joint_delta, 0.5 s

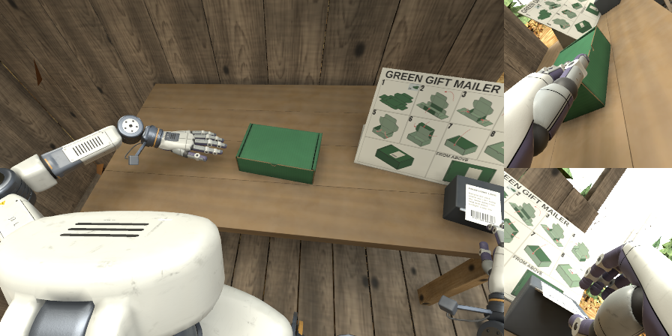R joints 91 122 -121 121 96 33 -20, 412 -548 902, 85 -14 -51, 51 -8 86, 31, tips 15 24 124, 21 69 125, 4 70 125, -13 70 122, -27 73 109. L joints 95 69 -103 101 142 -47 -69, 520 226 877, 9 -33 -94, -25 91 -34, 28, tips 55 -104 74, 27 -142 100, 4 -153 102, -18 -145 97, -40 -123 85. Torso joints 565. Base. Camera 62 -140 1533, 56 23 -80, 25 -96 -10

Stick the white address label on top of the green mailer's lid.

R541453419455473569511501t500500500i500500500m500500500r500500500l500500500 L499500500500500501498501t500500500i501497496r500500500l499500500 T501 B500500500
